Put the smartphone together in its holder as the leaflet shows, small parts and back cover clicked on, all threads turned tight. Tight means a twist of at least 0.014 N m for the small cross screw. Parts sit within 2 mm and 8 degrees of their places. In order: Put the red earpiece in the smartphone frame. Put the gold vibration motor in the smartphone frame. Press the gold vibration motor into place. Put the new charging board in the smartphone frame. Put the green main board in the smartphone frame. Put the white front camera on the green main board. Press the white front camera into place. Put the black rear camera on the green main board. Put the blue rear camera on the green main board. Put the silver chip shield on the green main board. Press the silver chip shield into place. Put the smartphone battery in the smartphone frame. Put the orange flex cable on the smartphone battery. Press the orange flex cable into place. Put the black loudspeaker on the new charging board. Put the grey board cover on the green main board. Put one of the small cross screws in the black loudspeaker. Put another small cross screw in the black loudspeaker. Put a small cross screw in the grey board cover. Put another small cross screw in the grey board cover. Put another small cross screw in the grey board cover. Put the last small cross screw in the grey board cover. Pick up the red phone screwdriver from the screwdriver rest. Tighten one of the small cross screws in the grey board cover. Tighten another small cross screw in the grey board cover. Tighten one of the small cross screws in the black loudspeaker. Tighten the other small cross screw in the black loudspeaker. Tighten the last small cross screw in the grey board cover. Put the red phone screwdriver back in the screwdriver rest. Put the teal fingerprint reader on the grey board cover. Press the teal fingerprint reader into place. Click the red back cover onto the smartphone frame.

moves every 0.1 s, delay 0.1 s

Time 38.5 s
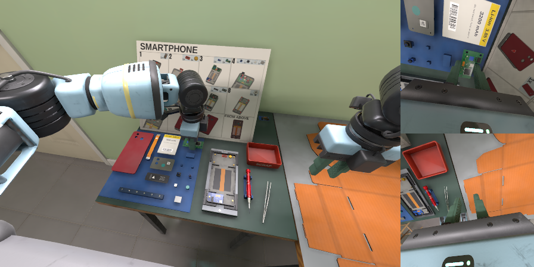C549 R570586292500600500599500483030e629522244 L493610331500600499516501599031e421546306 E509549

L506483496
L516486489501500500500
L529493479502500500500
L538498472503500500500e527496502
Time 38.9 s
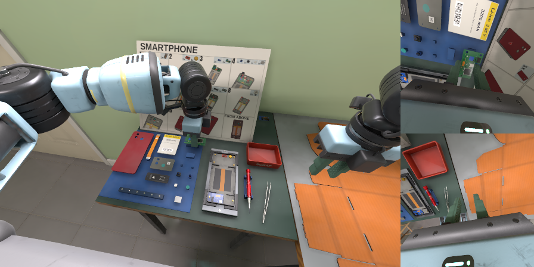C549 R570586292500600500599500483030e629522244 L497604328500600500516500599031e426543306 E509549

L540500470503500499500e532495502
L536501472503500499500
L528503478502500499500
L519505487502500500500
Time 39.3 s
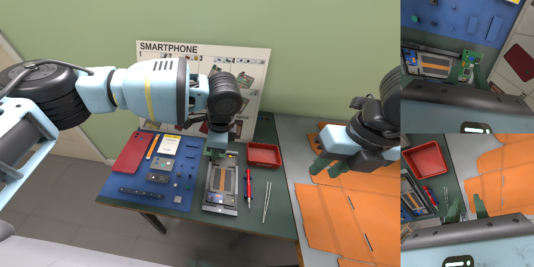C549 R570586292500600500599500483030e629522244 L512603317501600504516496599031e435542307 E509549

L509510493
L503509497
hold
hold
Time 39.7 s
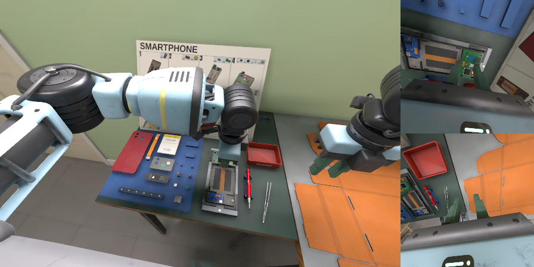C549 R570585292500600500599500483030e629522244 L517606313500600506516494599031e441544306 E509549

L500500500
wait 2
L500501500
L500503500
L500504500
L500503500
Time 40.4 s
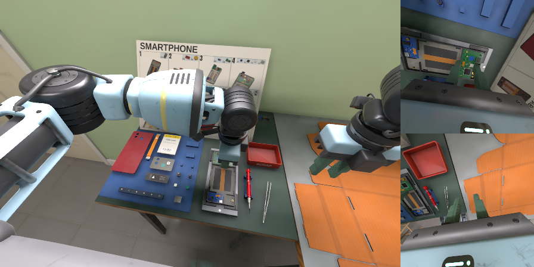C549 R570585292500600500599500483030e629522243 L517607313501600506516494599031e441544306 E509549

L500502500
hold
hold
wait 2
L500500500500500500504
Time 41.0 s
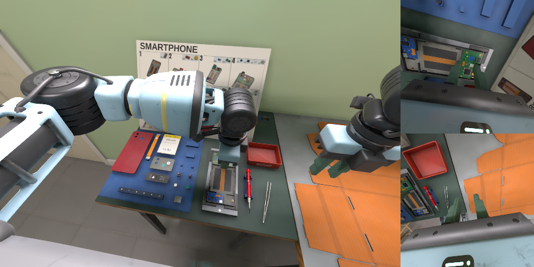C549 R570585292500600500599500483030e629522243 L517608313501600506516494599031e441545306 E509549

hold
L500497500
L500492500
L500491500
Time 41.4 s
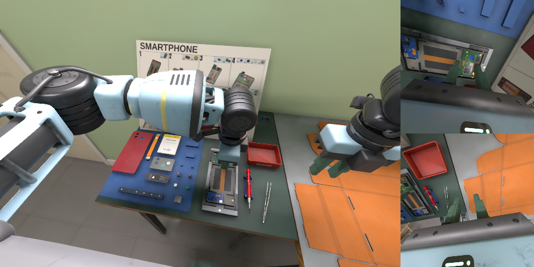C549 R570585292500600500599500483030e629522243 L517607313501600506516494599035e441544306 E509549

hold
hold
hold
L498496499500498499478
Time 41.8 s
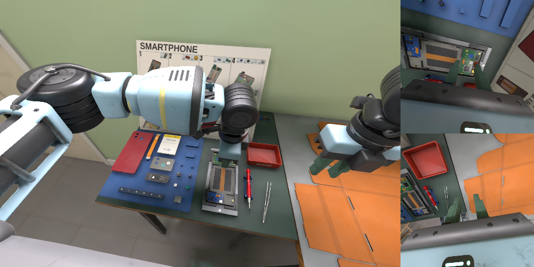C549 R570585292500600500599500483030e629522243 L517605313500600506516494599035e441543306 E509549

L495492497500494499500
L488493494500486499500
L482497491500477499500e484496500
L476500488499470499500e479497500
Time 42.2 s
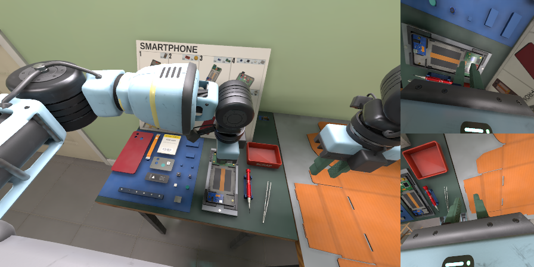C549 R570586292500600500599500483030e629522244 L513603311501600506501494600013e437543307 E509549

L472501485499466499500e475499500
L470501484499464499500e473502499
L471499485498464499500e472501497
L471500485498464498500e472501496
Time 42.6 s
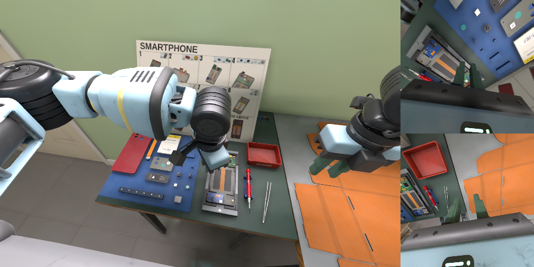C549 R570586292500600500599500483030e629522244 L501603305499600505452495587013e427542306 E509549

L471501484498464499500e471502496
L470501484498463499500e471503494
L471499485498464499500e471502493
L475501487497467499500e474501493
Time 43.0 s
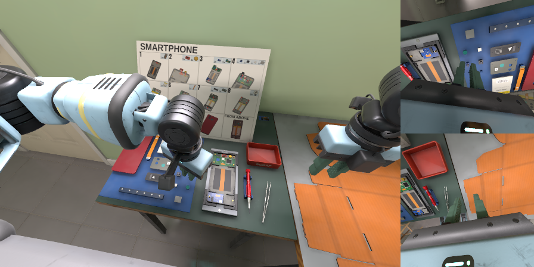C549 R570586292500600500599500483030e629522244 L487604297500600502410499544013e411543303 E509549

L479504489497472499500
L487506493499482499500
L493509495499493500500
L497507498
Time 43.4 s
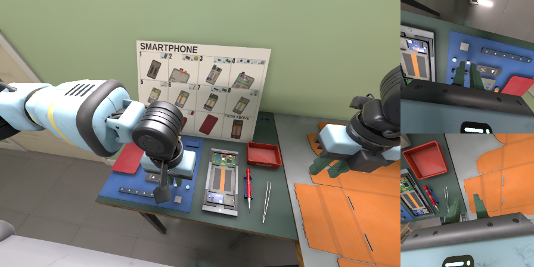C549 R570586292500600500599500483030e629522244 L481605294501600500401501517013e405544301 E509549

L499503500500500500500
hold
hold
hold
L500503500
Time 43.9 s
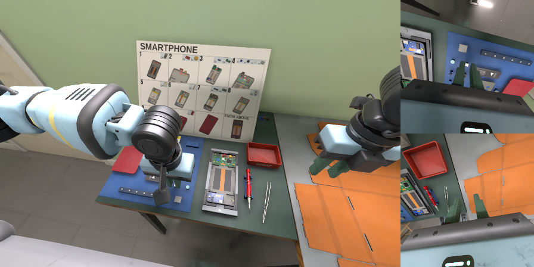C549 R570586292500600500599500483030e629522244 L480607293500600499401501517013e404545301 E509549

L500506500
L500507500
L501507500500499500500
hold
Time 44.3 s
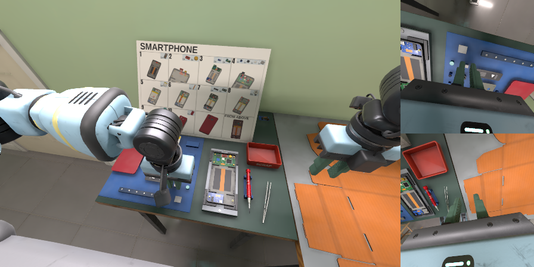C549 R570586292500600500599500483030e629522244 L480609293500600499401500516013e404547301 E509549

hold
hold
L500500500500500500497
hold
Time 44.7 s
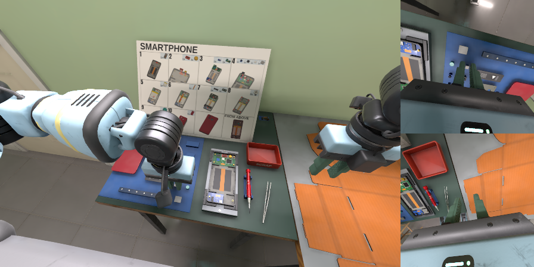C549 R570586292500600500599500483030e629522244 L480610293500600499401500516011e404547301 E509549

L500500500500500500497
hold
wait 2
L500498500
L500493500
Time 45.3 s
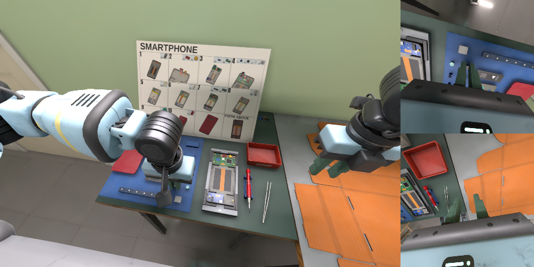C549 R570586292500600500599500483030e629522244 L480610293500600499401500516007e404547301 E509549

L502488502
L506484504
L516487509
L530493518
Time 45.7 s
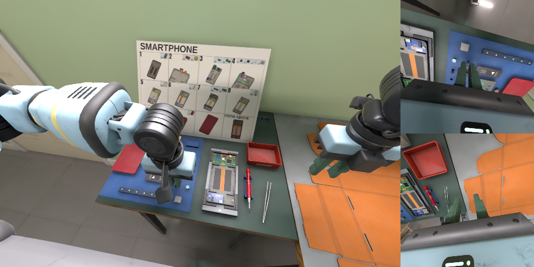C549 R570586292500600500599500483030e629522244 L482605294500600499401500516007e405545301 E509549

L540499524
L544500526e544498509
L545500526e546497507
L544500526
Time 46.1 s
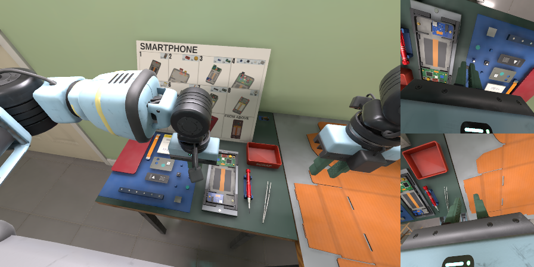C549 R570586292500600500599500483030e629522244 L500603305500600499401500516007e426544306 E509549

L538501522
L529501518501501500500
L519505512
L510509506
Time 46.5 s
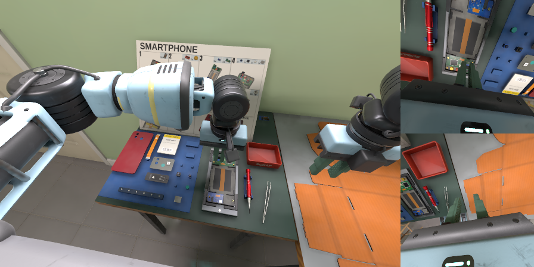C549 R570585292500600500599500483030e629522244 L513603313500600499401500517007e437544306 E509549

L504509503
hold
hold
hold
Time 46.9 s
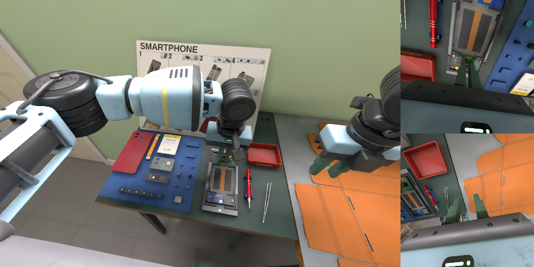C549 R570585292500600500599500483030e629522244 L516606315500600499401500517007e440546306 E509549

hold
hold
L500502500
L500504500
L500505500
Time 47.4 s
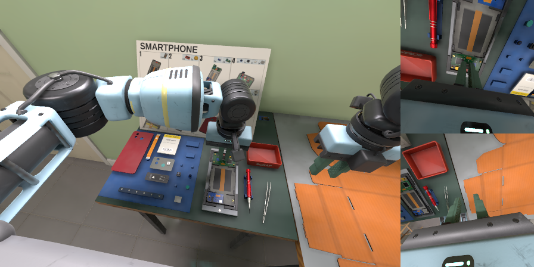C549 R570586292500600500599500483030e629522244 L516607315500600499401500517007e440547306 E509549

L500504500
hold
hold
L500501500500500500505
hold
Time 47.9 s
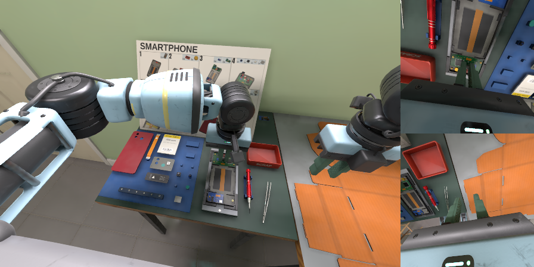C549 R570586292500600500599500483030e629522244 L516608315500600499401500517007e440547306 E509549

hold
hold
L500499500
L500497500
L499495500
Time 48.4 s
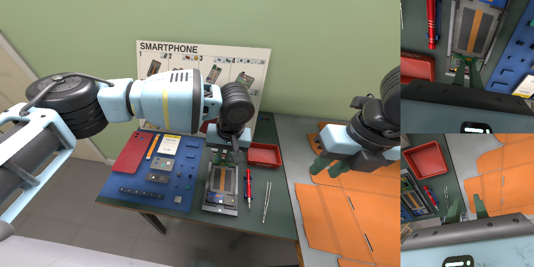C549 R570586292500600500599500483030e629522244 L516608315500600499401500517012e440547306 E509549

L495497501
L491499501
L493501501
L497502501
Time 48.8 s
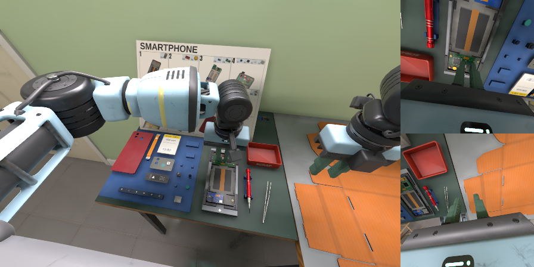C549 R570585292500600500599500483030e629522244 L514607315500600499401500517012e438547306 E509549

L500503500
L500504500
L500506500
L500507500
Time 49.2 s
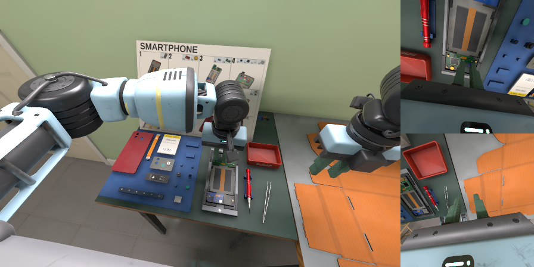C549 R570585292500600500599500483030e629522244 L514607315500600500401500517012e438547306 E509549

L500507500
L500505500e502498500
L500499500
L500492500
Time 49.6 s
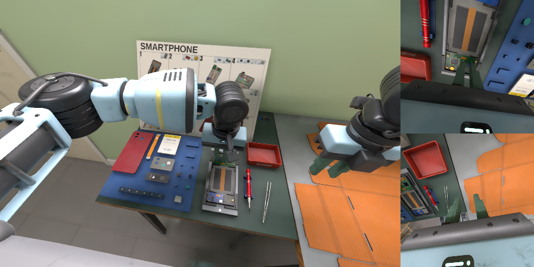C549 R570586292500600500599500483030e629522244 L514608315501600500401501517012e438547307 E509549

L500491500
hold
hold
hold
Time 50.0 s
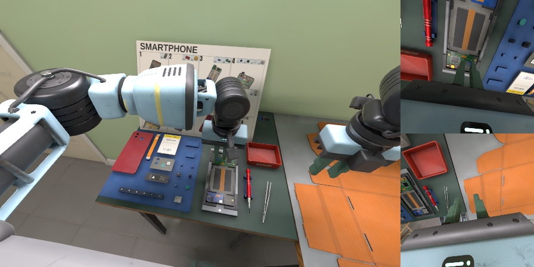C549 R570586292500600500599500483030e629522244 L514606315500600499401500517012e438545306 E509549

L498496499
L494492497
L487493495
L480498492
L469500487
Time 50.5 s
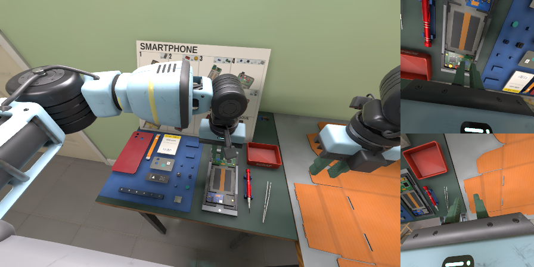C549 R570586292500600500599500483030e629522244 L511603314500600500401500517012e434544307 E509549

L460500483
L456500482e457497494
L457500482e459496492
L465500485
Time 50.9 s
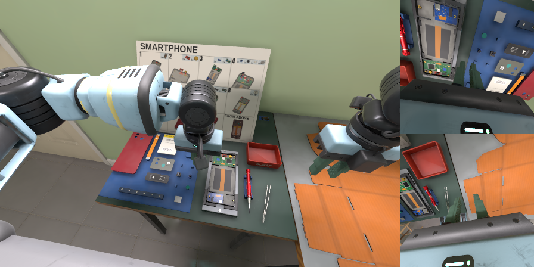C549 R570586292500600500599500483030e629522244 L495603307500600500401500517012e418544305 E509549

L474502489
L484505493
L491508496
L496506498
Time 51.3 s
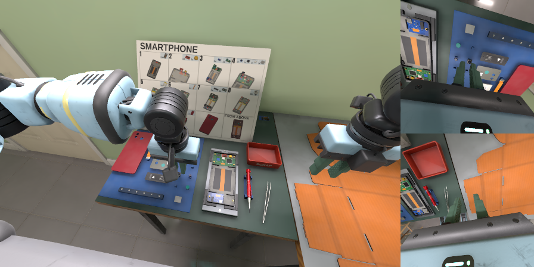C549 R570585292500600500599500483030e629522244 L482604302500600500401500517012e406544302 E509549

hold
hold
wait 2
L500503500
L500506500500499500500
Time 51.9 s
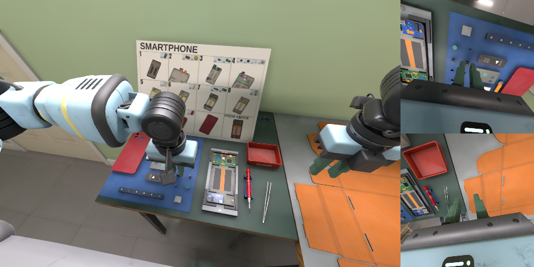C549 R570585292500600500599500483030e629522244 L482605302500600500401500517012e405545302 E509549

L500508500
L500507501500499500500
L500504500
hold
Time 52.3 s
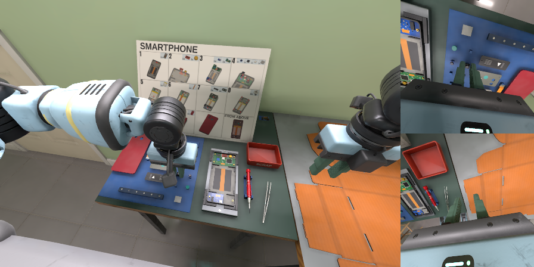C549 R570585292500600500599500483030e629522244 L482608302500600499401500515012e405546301 E509549

hold
hold
L500500500500500500496
hold
L500500500500500500497
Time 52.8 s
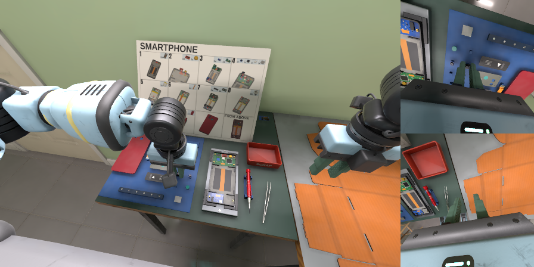C549 R570585292500600500599500483030e629522244 L482609302500600499401500515007e405547302 E509549

hold
hold
hold
L500498500
L500494500
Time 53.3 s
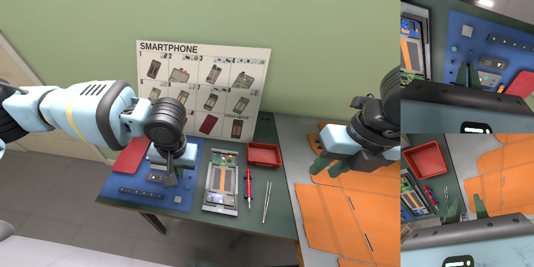C549 R570585292500600500599500483030e629522244 L482608302500600499401500515006e406546302 E509549

L502490501
L504487503
L513489507
L525494512e524495507
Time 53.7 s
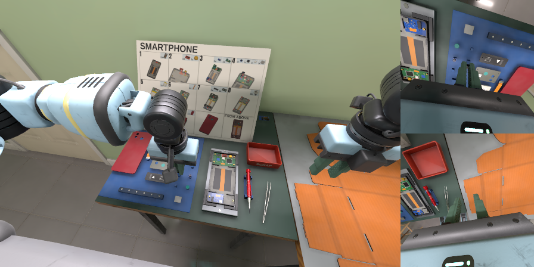C549 R570585292500600500599500483030e629522244 L483604303500600500401500515006e406545302 E509549

L535498517e535496509
L540500521500501500500
L540501521
L538500519
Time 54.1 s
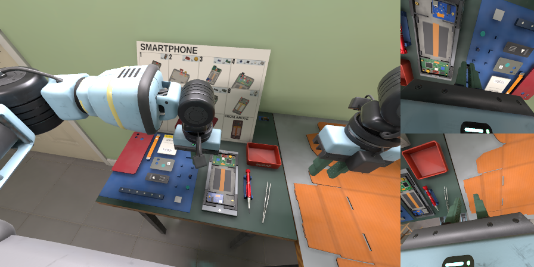C549 R570586292500600500599500483030e629522244 L498604311500600499401500516006e420544305 E509549

L532500516
L524500512
L516502508
L509506505
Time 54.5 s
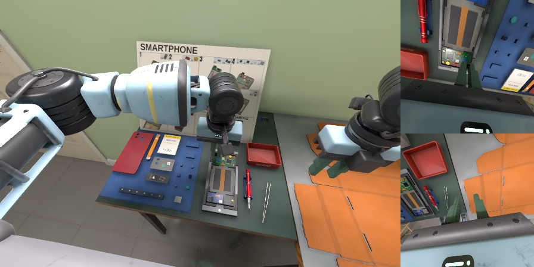C549 R570586292500600500599500483030e629522244 L512604317500600499401500516006e436546307 E509549

L504506503
hold
L500501500
hold
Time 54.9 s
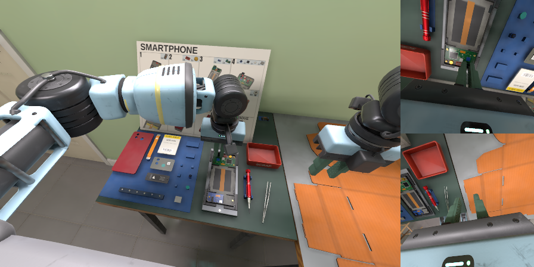C549 R570586292500600500599500483030e629522244 L513606318500600499401500516006e437547306 E509549

L500500500
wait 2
L500502500
L500503500499501500500
L500504500
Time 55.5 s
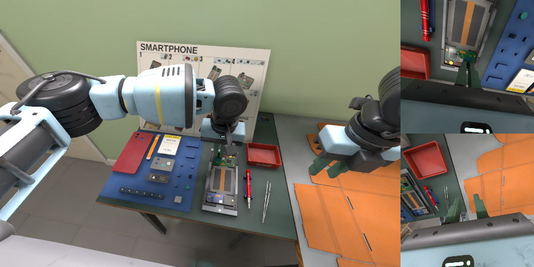C549 R570586292500600500599500483030e629522244 L513607318500600499401500517006e437547306 E509549

L500503500499500500500
L500504499
L500505500
L500506500e500500500
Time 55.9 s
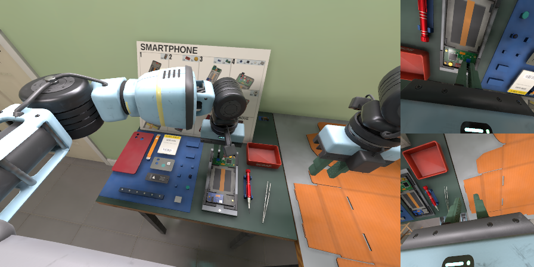C549 R570586292500600500599500483030e629522244 L513608318500600498401500516006e437548306 E509549

L500507500e501500500
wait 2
L500504500
L500501500
hold
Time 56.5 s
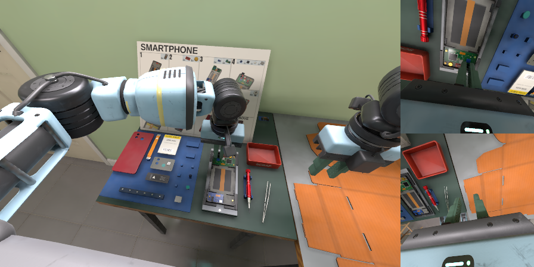C549 R570586292500600500599500483030e629522244 L513608318500600498401500517006e438547307 E509549

hold
hold
L500500500500500500506
hold
hold
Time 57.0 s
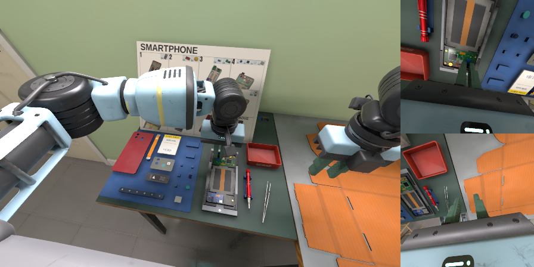C549 R570586292500600500599500483030e629522244 L513608318500600498401500517011e438547306 E509549

hold
L500498499
L499493499
L496490497
L491490493
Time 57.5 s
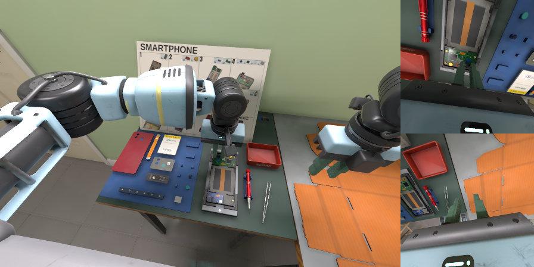C549 R570586292500600500599500483030e629522244 L513607318500600498401500517012e437547306 E509549

L483493487
L474497481
L468500477501500500500
L467500475e467496497
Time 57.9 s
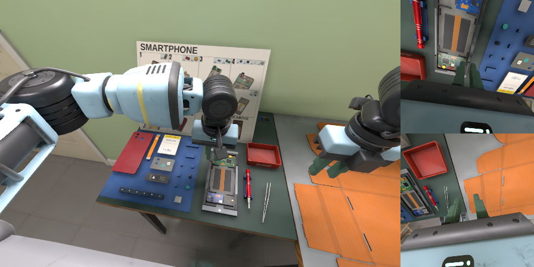C549 R570586292500600500599500483030e629522244 L505604312500600498401500517012e429545306 E509549

L471500477
L478500482
L485503488
L491507493
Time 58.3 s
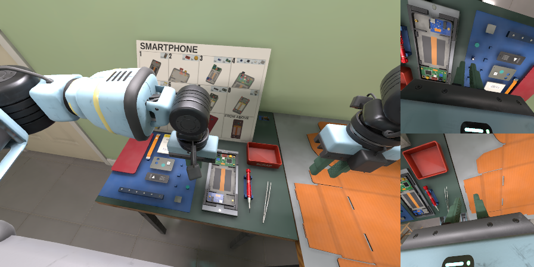C549 R570585292500600500599500483030e629522244 L493603302500600499401500517012e416544305 E509549

L495508497
hold
hold
hold
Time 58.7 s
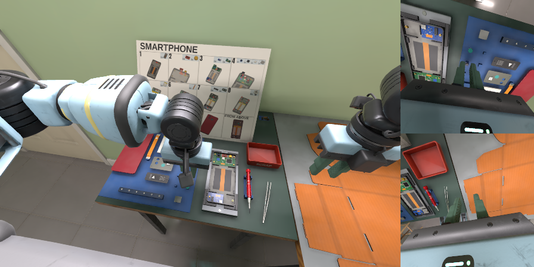C549 R570586292500600500599500483030e629522243 L490606300500600499401500517012e414545304 E509549

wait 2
L500503500
L500506500500501500500
L500508500500502500500
L500507500
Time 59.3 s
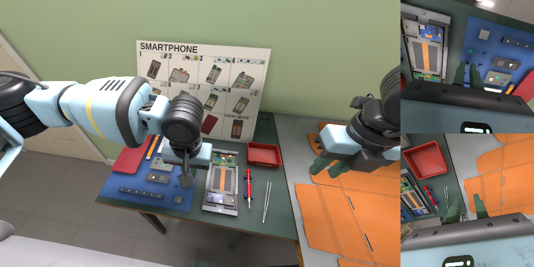C549 R570586292500600500599500483030e629522244 L490607300500600499401500517012e414546304 E509549

L500504500500501500500
L500502500
hold
hold
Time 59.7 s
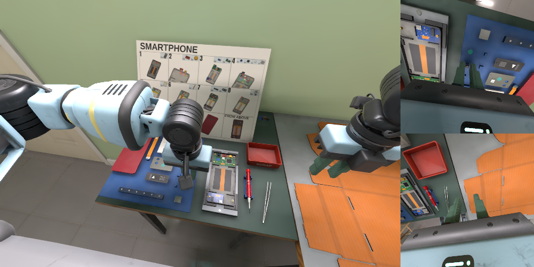C549 R570586292500600500599500483030e629522244 L490609301500600499402500519012e414547304 E509549

L500500500500500500496
hold
L500500500500500500496
L500500500500500500497
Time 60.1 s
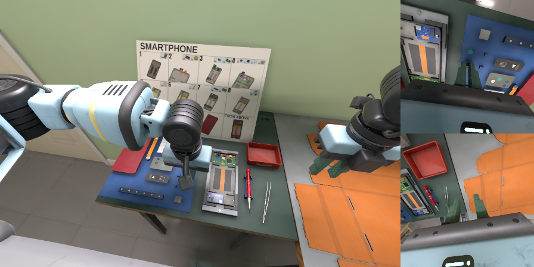C549 R570586292500600500599500483030e629522244 L490609301500600499402500519007e414547304 E509549

hold
hold
L500499500
L500495500
L500491500
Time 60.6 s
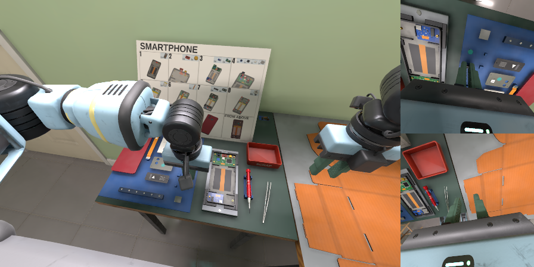C549 R570586292500600500599500483030e629522244 L490608300500600499402500519006e414547304 E509549

L503488502
L508487505
L520491512
L530497519500499500500e530496505
